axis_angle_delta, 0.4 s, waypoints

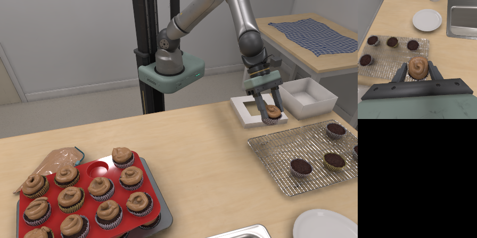R 709 -171 179, 62 -17 -76, -28 -96 -1, 54. Base. Camera 964 -832 689, -55 54 -64, 70 71 -1

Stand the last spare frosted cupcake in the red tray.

position: -6.0 -8.1 0.9; rotation: -0.02 0.02 -1.00 12.4; gripper: 5.4
base: 0.0 0.0 0.0
